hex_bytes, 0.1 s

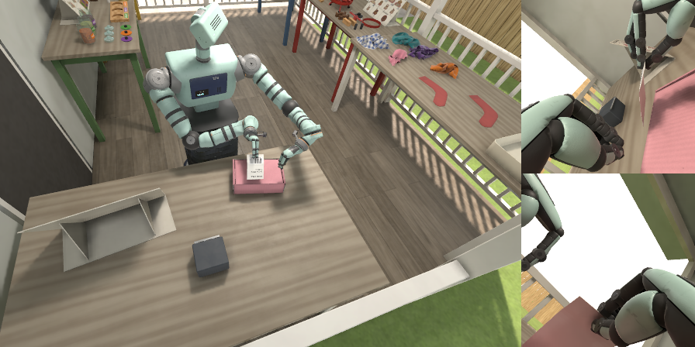R 41 857 758, 9 50 -86, 5 -87 -50, 0, tips 13 33 104, 19 41 105, 4 43 105. L 158 882 727, -32 91 -28, 67 42 61, 0, tips 12 -34 104, 18 -42 105, 3 -41 105. Base. Camera 1839, 6 79 61, 100 -7 0

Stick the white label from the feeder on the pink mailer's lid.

80A7F77F8800800800FFF80080080080080080080080080080A7FE80D7EF7F780FFEF800800800800800800800800800800800800
